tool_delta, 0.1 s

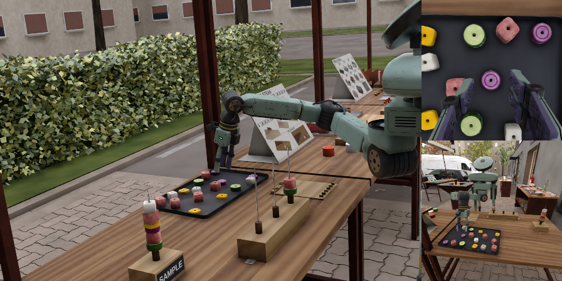R -8 537 1760, -24 96 16, 56 0 83, 48. Base. Camera 1437, -2 24 97, 100 9 0

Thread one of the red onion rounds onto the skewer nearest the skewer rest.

R499500505500500500500 B500500500
